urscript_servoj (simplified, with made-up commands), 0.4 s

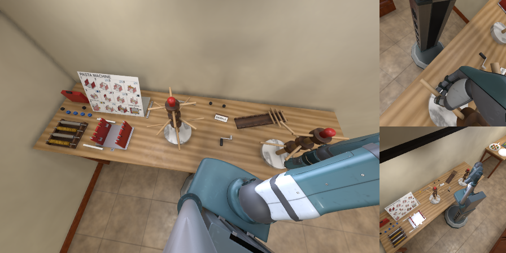R joints 39 30 130 20 -146, 332 -261 1010, 18 -58 -80, -23 76 -60, 6, tips 15 36 124, 24 57 125, 7 57 126. Torso joints 807. Base. Camera -7 200 1737, 38 19 -90, 45 -89 0
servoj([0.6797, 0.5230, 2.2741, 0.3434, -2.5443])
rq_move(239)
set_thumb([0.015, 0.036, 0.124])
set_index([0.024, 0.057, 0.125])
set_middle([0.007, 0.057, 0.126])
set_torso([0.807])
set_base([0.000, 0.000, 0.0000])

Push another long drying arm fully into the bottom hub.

servoj([0.6740, 0.5279, 2.2661, 0.3465, -2.5357])
rq_move(255)
set_thumb([0.014, 0.059, 0.115])
set_index([0.021, 0.045, 0.120])
set_middle([0.006, 0.045, 0.119])
set_base([0.000, 0.000, -0.0002])
